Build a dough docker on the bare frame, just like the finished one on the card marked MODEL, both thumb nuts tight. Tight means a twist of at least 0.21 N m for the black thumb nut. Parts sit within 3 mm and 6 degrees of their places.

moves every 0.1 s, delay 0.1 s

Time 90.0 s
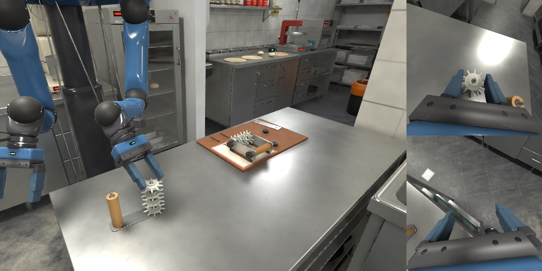C527 R379606365496585447400500508094e344587459 L465601379558566452436500424048e428579485

L510477534494490511500
L521484542493485514500
L529493544492483516500
L532498544492481517500
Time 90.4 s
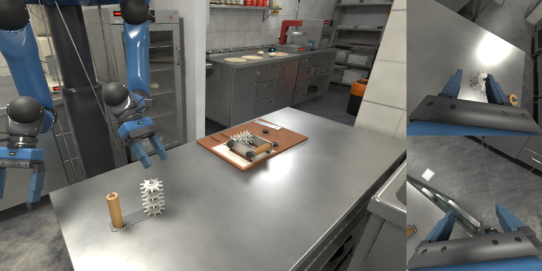C527 R379606365496585447400500508094e344587459 L469592392555570454448485416054e430582492

L533501543492481516500
L534503542492480516500
L534504542493480516500
L534504542494480515500
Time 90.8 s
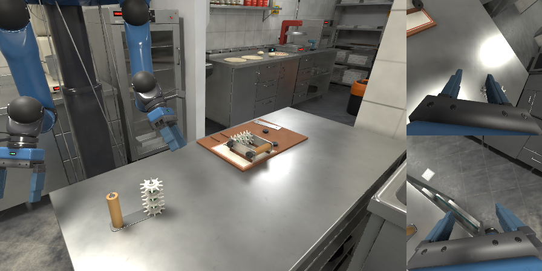C527 R379606365496585447400500508094e344587459 L483592411549577459480464409054e434585503

L535505542494479515500
L535506541494479514500
L535506541495479514500
L535506541495478514500
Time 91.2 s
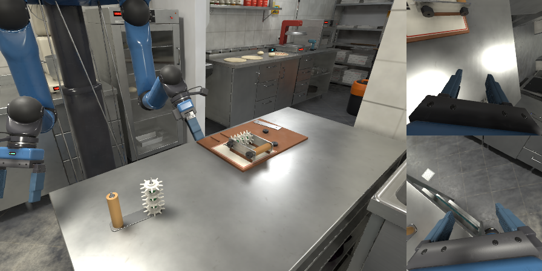C527 R379606365496585447400500508094e344587459 L498594430542583464518454413054e436586509

L535506540495478513500
L535507541496478512500
L534507541497478512500
L534508540497477512500
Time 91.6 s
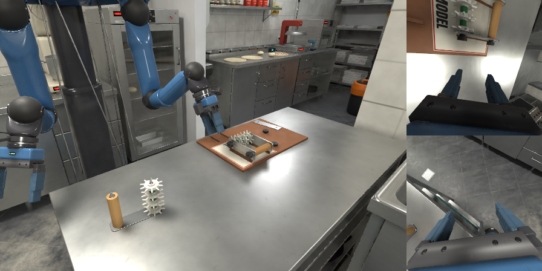C527 R379606365496585447400500508094e344587459 L513597449535589470554455430054e441586512

L535508540497477512500
L535508540498477511500
L535507540499476510500
L535508540499476510500
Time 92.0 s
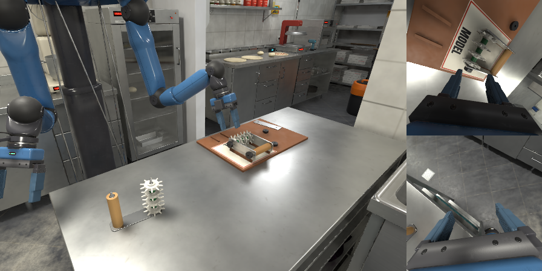C527 R379606365496585447400500508094e344587459 L528601467528593476583464456054e449584513

L535508540499476510500
L535508540500476510500
L535508540500476509500
L535508539501476508500
